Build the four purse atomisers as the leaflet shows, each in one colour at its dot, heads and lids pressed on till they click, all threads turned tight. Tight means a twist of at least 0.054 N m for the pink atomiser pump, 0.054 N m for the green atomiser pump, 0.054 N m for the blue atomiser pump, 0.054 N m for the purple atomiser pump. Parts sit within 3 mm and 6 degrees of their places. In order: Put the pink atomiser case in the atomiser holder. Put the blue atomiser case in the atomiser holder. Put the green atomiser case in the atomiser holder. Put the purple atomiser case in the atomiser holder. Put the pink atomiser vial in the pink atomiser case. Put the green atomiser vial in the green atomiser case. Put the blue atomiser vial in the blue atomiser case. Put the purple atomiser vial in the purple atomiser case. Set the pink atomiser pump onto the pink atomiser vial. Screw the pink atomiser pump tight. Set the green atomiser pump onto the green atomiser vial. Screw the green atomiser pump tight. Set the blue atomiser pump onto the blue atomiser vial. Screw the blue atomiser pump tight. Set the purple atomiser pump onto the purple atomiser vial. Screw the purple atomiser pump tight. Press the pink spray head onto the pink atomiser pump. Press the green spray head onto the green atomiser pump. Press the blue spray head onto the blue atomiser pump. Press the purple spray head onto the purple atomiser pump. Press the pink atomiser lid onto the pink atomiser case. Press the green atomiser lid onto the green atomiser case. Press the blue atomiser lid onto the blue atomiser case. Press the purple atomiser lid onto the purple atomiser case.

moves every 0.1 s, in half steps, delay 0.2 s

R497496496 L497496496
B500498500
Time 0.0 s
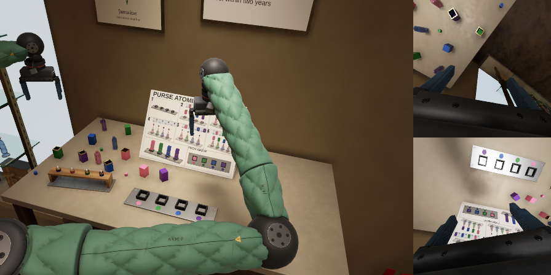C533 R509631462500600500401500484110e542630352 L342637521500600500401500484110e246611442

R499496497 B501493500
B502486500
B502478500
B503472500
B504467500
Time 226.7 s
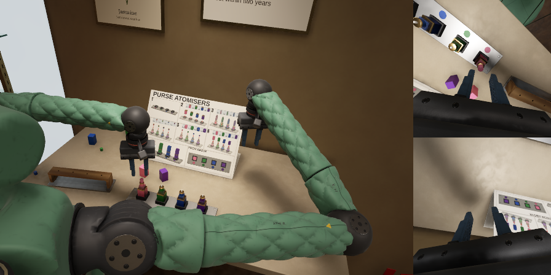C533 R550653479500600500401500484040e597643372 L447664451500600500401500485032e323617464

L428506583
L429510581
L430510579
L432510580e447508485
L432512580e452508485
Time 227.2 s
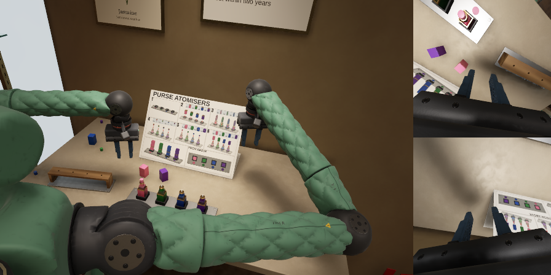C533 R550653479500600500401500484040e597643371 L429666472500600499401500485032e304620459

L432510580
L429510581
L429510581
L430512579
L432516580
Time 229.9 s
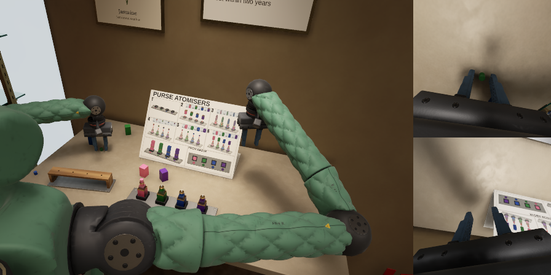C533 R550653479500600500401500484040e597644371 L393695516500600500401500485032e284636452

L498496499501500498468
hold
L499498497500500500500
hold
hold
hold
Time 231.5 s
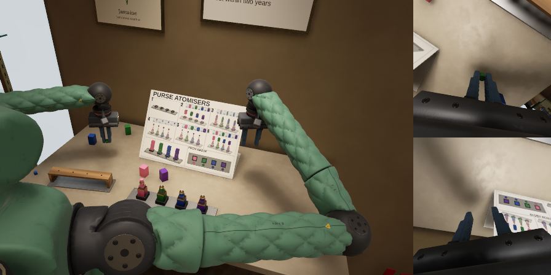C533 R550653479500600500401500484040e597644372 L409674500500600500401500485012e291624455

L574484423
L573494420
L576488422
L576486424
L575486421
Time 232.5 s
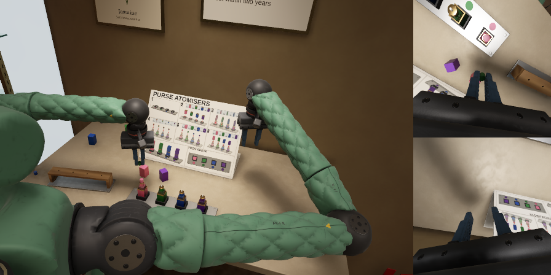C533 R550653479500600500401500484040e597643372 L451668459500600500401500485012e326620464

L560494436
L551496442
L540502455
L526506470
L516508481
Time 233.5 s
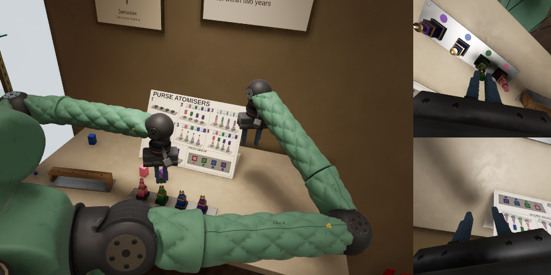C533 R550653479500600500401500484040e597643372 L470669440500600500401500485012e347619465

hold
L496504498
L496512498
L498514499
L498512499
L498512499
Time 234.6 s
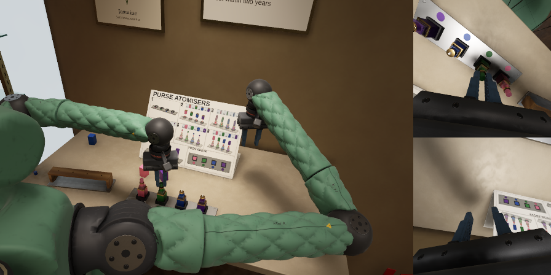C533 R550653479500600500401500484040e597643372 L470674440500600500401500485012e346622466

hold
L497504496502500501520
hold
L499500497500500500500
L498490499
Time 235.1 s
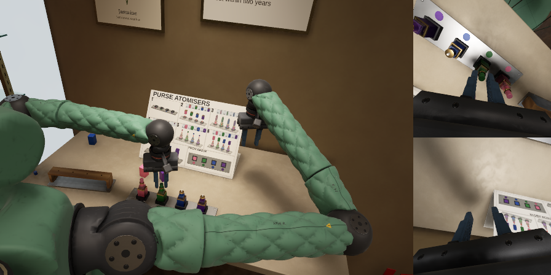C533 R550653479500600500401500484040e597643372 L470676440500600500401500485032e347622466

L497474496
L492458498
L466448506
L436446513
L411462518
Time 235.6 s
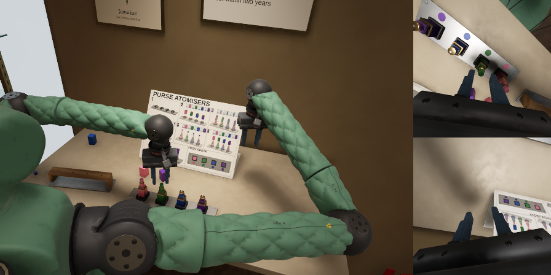C533 R550653479500600500401500484040e597643372 L467668441500600500401500485032e343618465

L397486523
L392502525
L394506526
L395506524
L393506523
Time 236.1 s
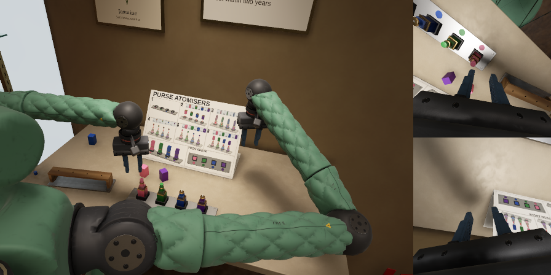C533 R549653479500600500401500484040e597643372 L440664448500600500401500485032e315619462

L393508523e395512468
L392508525
L392506525
L395506524
L395506524
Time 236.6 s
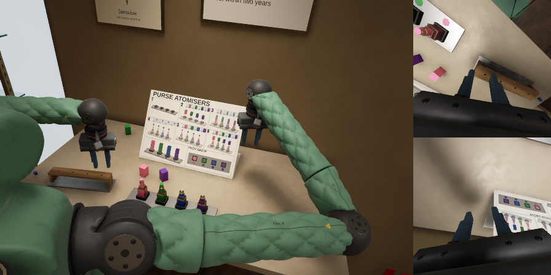C533 R550653479500600500401500484040e597644371 L410667455500600500401500485032e285622452

L392508525
L395508524e416508443
L392508525
L392506525
L390506524
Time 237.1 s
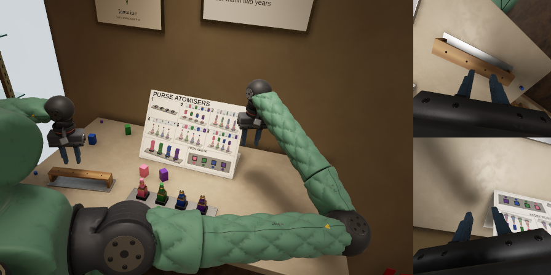C533 R550653479500600500401500484040e597645372 L381670462500600500401500485032e258625435

L392508525
L394512526e436512435
L402522523e445512440
L413536518e455516447
L436548513
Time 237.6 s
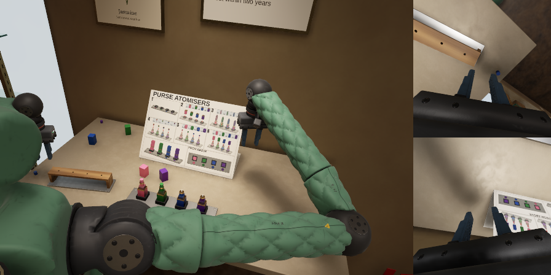C533 R550653479500600500401500484040e597643371 L350675469500600500401500485032e238628415

L460548509
L478544505
L491532500
L496518498
L497506496
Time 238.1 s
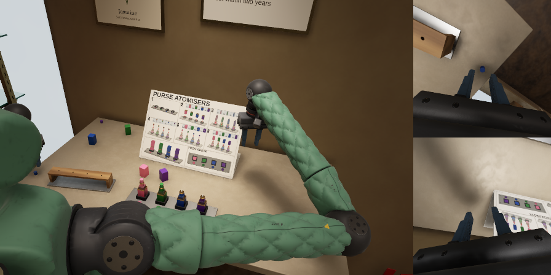C533 R550653479500600500401500484040e597644371 L342687472500600500401500485032e233634408

hold
L499498497
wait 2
L498510499
L499520497
L499526497
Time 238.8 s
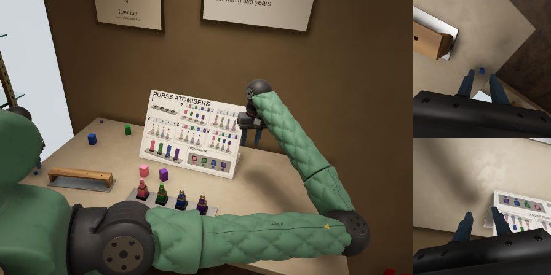C533 R550653479500600500401500484040e597644372 L342688472500600500401500485032e233635408

L498524499
L498518499
L499510497
L499504497
hold
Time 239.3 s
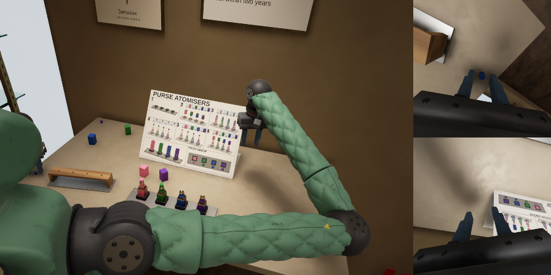C533 R550653479500600500401500484040e597644372 L342694472500600500401500485032e233639408

hold
hold
L498498499500500500468
hold
hold
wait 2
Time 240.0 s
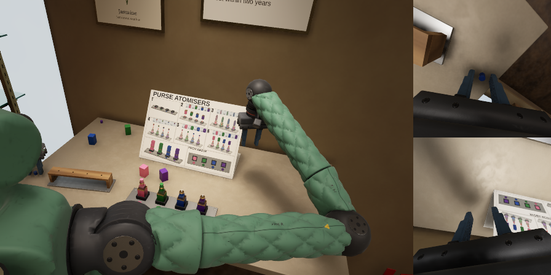C533 R550653479500600500401500484040e597644372 L342695472500600500401500485012e233639408

hold
L499486497
L499466497
L507442495
L521418493e514464522
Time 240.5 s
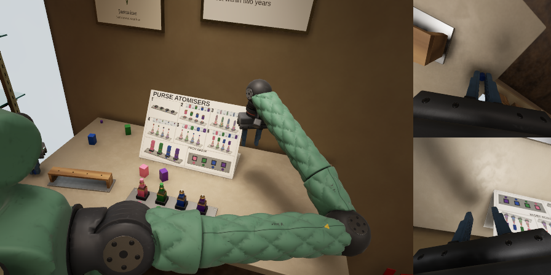C533 R550653479500600500401500484040e597644372 L342692472500600500401500485012e233637408

Re501482503 L542416487e528458538
L565428481
L583450476
L597468474
L600484473e568492574
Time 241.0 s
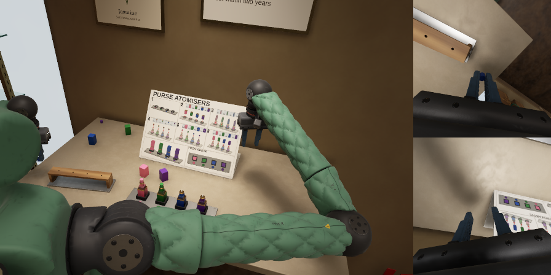C533 R550653479500600500401500484040e597643371 L359672467500600500401500485012e241628419

Re500492504 L604488471e576490573
L600490469
L602492470
L603488473
L601492472
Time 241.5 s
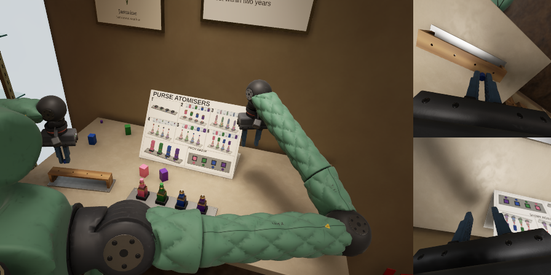C533 R550653479500600500401500484040e597644371 L388670460499600500401499485012e262625438

L602490470e600494560
L604490471e600488556
L604490471
L601490472
L601490472
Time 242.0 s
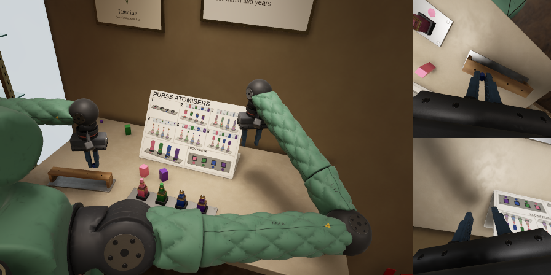C533 R550653479500600500401500484040e597643371 L417668453499600500401499485012e289622454

L601490472
L602490470
L602490470
L604490471
L604490471
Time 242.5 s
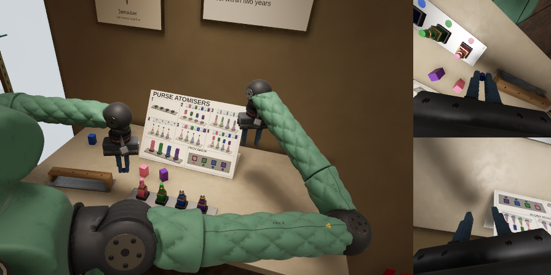C533 R550653479500600500401500484040e597643371 L445666446499600500401499485012e318619463

L601490472
L601490472
L596492473
L591496474
L580502477
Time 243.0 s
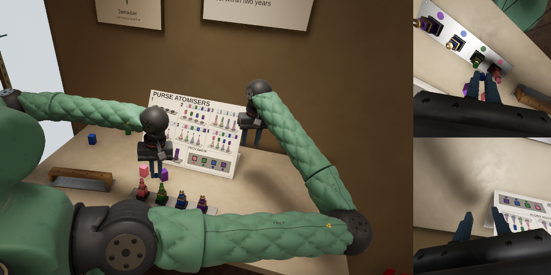C533 R550653479500600500401500484040e597643372 L471664440499600500401499485012e348617465

L568508480
L547514485
L527520491
L510516494
L503508495
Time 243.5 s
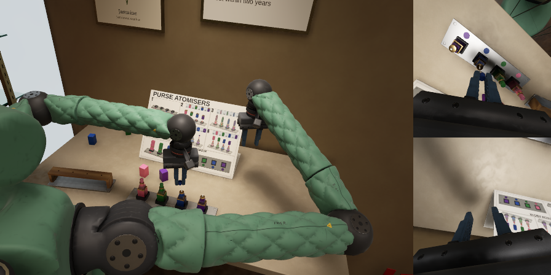C533 R550653479500600500401500484040e597643372 L488668436499600500401499485012e365618464

L499502497
hold
hold
hold
hold
L499506497
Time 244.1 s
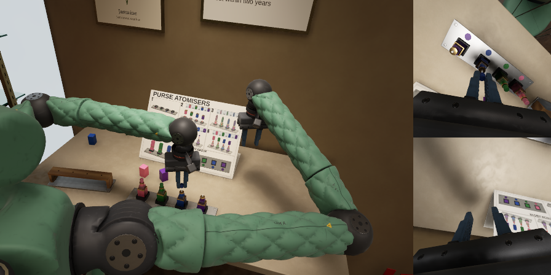C533 R550653479500600500401500484040e597643372 L488669435500600500401500485012e365619464

L499512497
L499514497
L497512496
L497512496
L496512498
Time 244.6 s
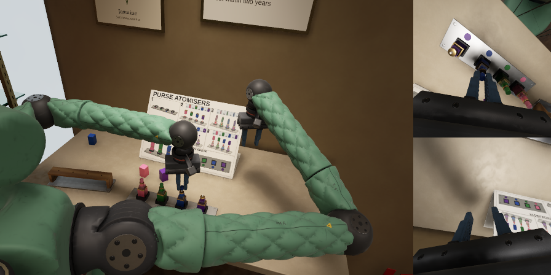C533 R550653479500600500401500484040e597643372 L488673435500600500401500485012e365620464

L498512499
L499514497
L499512497
hold
hold
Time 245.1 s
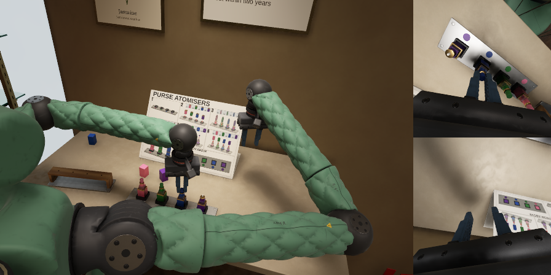C533 R550653479500600500401500484040e597643372 L488675435500600500401500485012e365621464

L496504498500500500520
hold
L499502497
L499492497
L499474497
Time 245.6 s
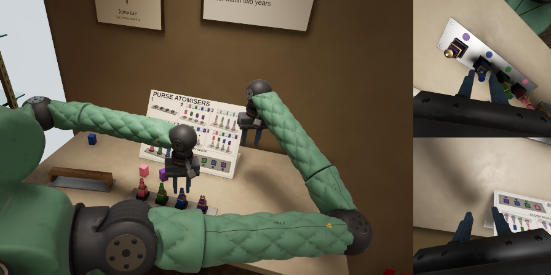C533 R550653479500600500401500484040e597643372 L488676435500600500401500485032e365622464

L495458502
L478454522
L457460546
L442476567
L434492579
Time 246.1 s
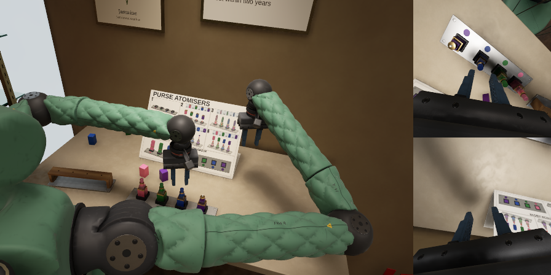C533 R550653479500600500401500484040e597643372 L484667441500600500401500485032e360617464

L433502583
L429504585
L432504580
L431504582
L430506584
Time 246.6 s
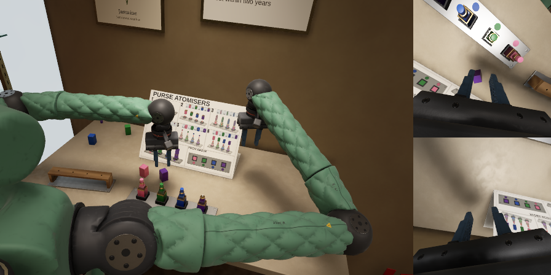C533 R550653479500600500401500484040e597643371 L465667464500600500401500485032e339619465

L430504584
L432504584
L433504583
L431504582
L430502584
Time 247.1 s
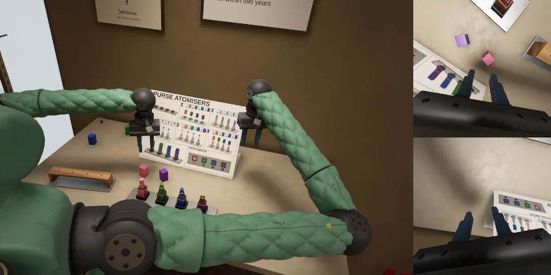C533 R550653479500600500401500484040e597643371 L446669487500600499401500485032e322621464

L429504585
L430504584
L430504584
L431504582
L432504580
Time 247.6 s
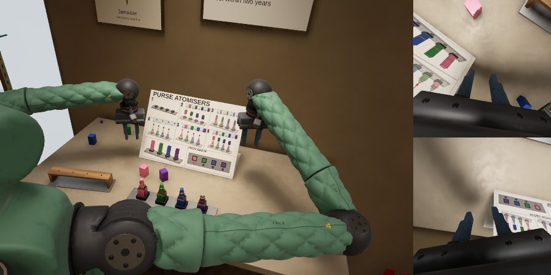C533 R550653479500600500401500484040e597643371 L425671514500600499401500485032e311623461

L431504582
L433504583
L433504581
L431504582
L431504582
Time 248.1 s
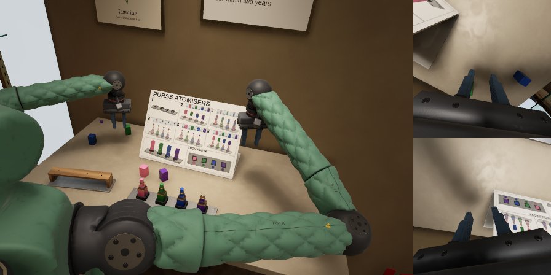C533 R550653479500600500401500484040e597644371 L408673535500600499401500485032e306624460

L430502584
L432502584
L432504584
L433506583
L435514577
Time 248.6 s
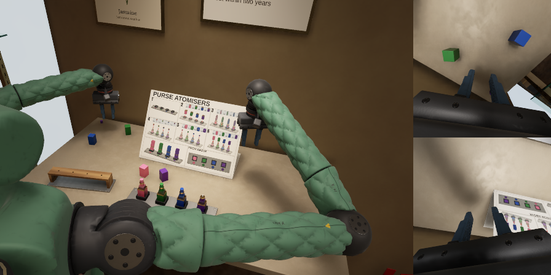C533 R550653479500600500401500484040e597644371 L389675558500600499401500485032e308625461

L443524566
L457534550
L470538534
L486534515
L494526504
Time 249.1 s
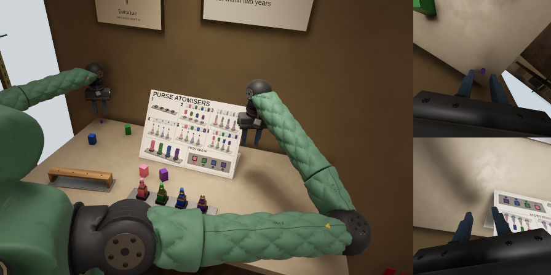C533 R550653479500600500401500484040e597644371 L376683575500600499401500485032e315628463

L498514499
L499504497
hold
hold
hold
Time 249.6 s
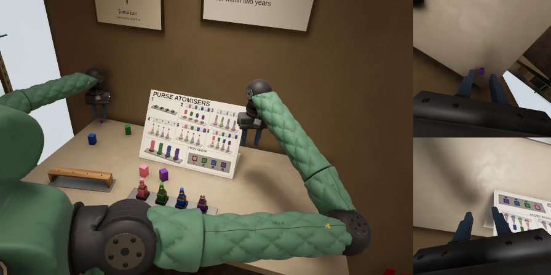C533 R550653479500600500401500484040e597644371 L375688576500600500401500485032e316631463

hold
L499506497
L499518497
L499524497
L499522497
L497518496
L497510496
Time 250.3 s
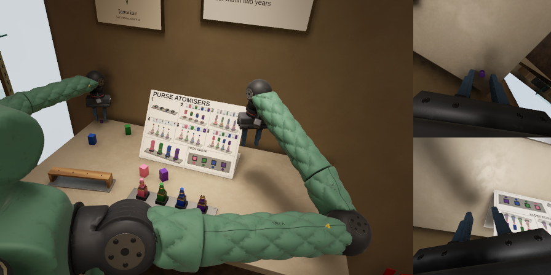C533 R550653479500600500401500484040e597644371 L375693576500600500401500485032e317633463

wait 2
L499496497
hold
L499498497501500498468
hold
L497496496
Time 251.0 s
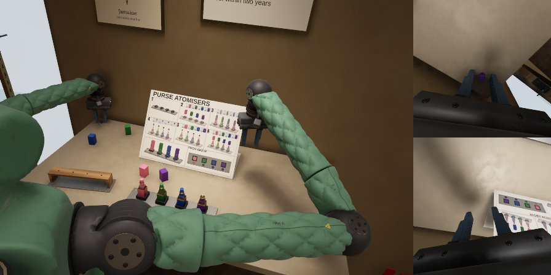C533 R550653479500600500401500484040e597644371 L375695576500600500401500485032e316634463

hold
hold
hold
L499492497
L499476497
L498452495
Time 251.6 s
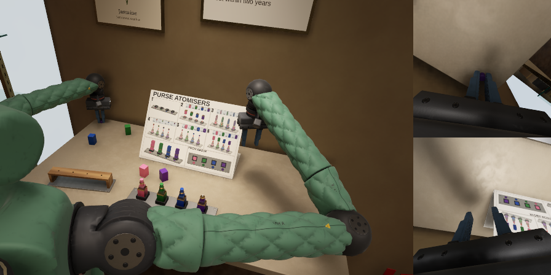C533 R550653479500600500401500484040e597644371 L375694576501600500401501485012e316634463

L502424492
L509404487
L523402471
L536416453
L552438434
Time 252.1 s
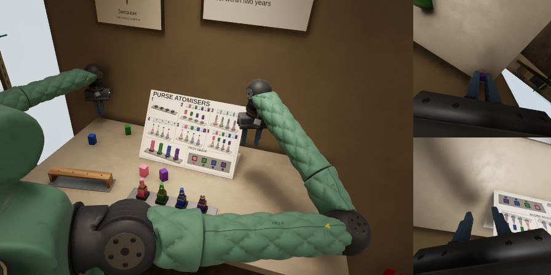C533 R550653479500600500401500484040e597644371 L378675573501600500401501485012e314624462

L562464424
L569484418
L572494417
L573500415
L571498415
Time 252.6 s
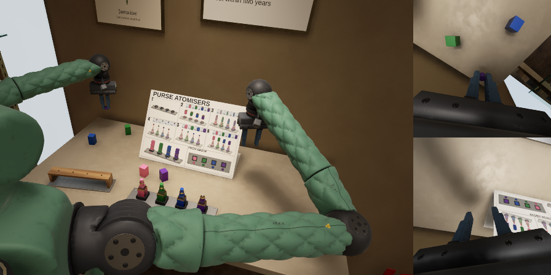C533 R550653479500600500401500484040e597644371 L395665554500600501401500485012e308620461

L571498415
L572498417
L573500415
L570498416
L574498414
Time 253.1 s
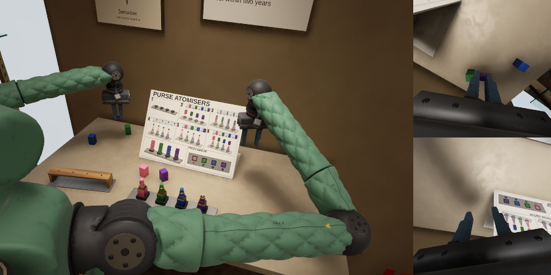C533 R550653479500600500401500484040e597644371 L414665534500600501401500485012e309620461

L573498415
L571498415
L570496416
L573496415
L569496418
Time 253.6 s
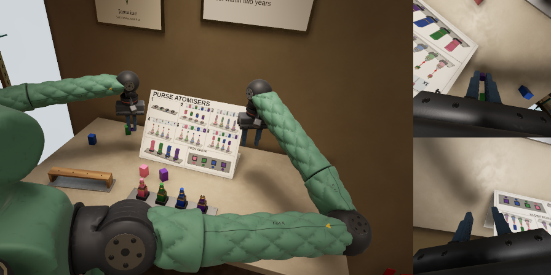C533 R550653479500600500401500484040e597643371 L436666508500600500401500485012e318620463

L571498415
L570498416
L570496416
L570496416
L569498418
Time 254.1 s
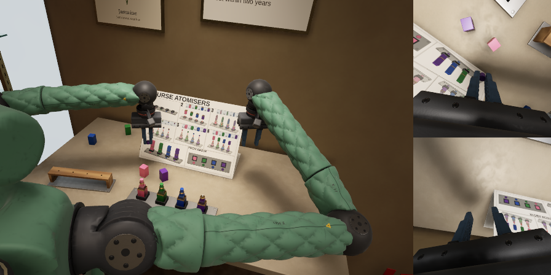C533 R550653479500600500401500484040e597643371 L456666486500600500401500485012e331619465

L570498416
L571496415
L571496415500500500500
L570496416
L567498417
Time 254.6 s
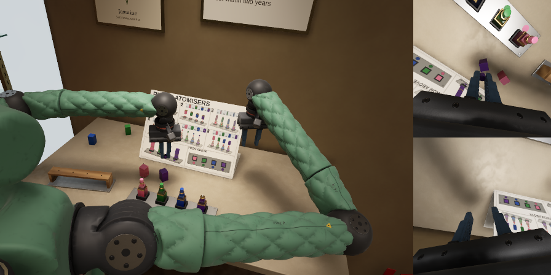C533 R550653479500600500401500484040e597643371 L474666466500600500401500485012e350618465

L568498416
L569496418
L568498422
L560500427
L550504440
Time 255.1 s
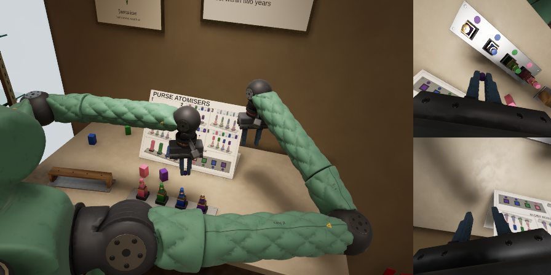C533 R550653479500600500401500484040e597643372 L496666441500600500401500485012e372617462

L540506451
L525508468
L512510479
L505506489
L500502496
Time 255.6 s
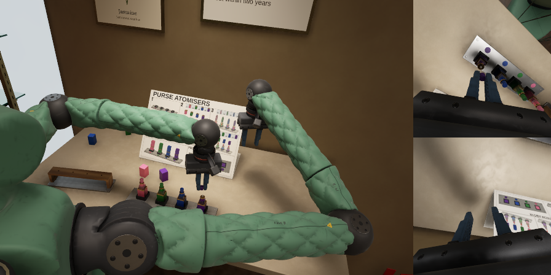C533 R550653479500600500401500484040e597642372 L506668431500600500401500485012e383617459

hold
hold
hold
L499504497
L499512497
L498514499
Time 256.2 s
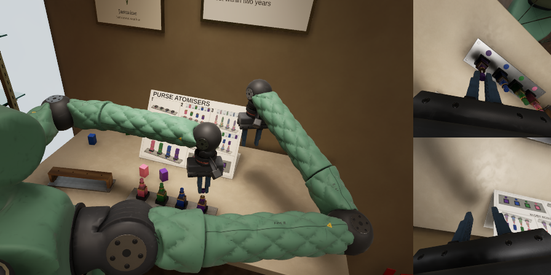C533 R550653479500600500401500484040e597643372 L506670430500600500401500485012e383618459

L498514499
L497512496
L497510496
L499512497
L499514497
